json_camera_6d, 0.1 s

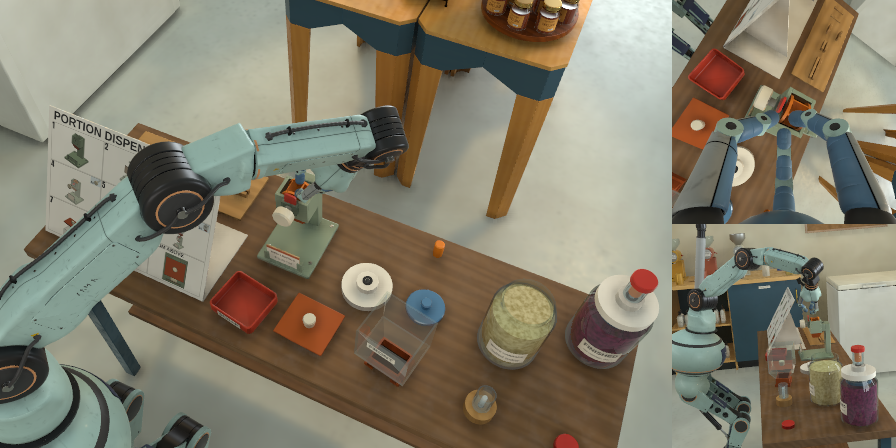R -60 -72 1226, -54 29 79, 43 -71 55, 15, tips 0 -15 147, 13 8 147, -13 8 147. Base. Camera 1203, 2 -58 -82
{"arm": {"position": [-0.060, -0.072, 1.226], "rotation": [-0.725, -0.639, -0.257, 0.432, -0.713, 0.552], "gripper": 0.015, "thumb": [0.000, -0.015, 0.147], "index": [0.013, 0.008, 0.147], "middle": [-0.013, 0.008, 0.147]}, "base": [0.000, 0.000, 0.000]}

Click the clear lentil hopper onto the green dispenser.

{"arm": {"position": [-0.049, -0.067, 1.207], "rotation": [-0.766, -0.606, -0.213, 0.448, -0.742, 0.498], "gripper": 0.067, "thumb": [0.000, -0.043, 0.147], "index": [0.040, 0.023, 0.147], "middle": [-0.040, 0.023, 0.147]}, "base": [0.000, 0.000, 0.000]}
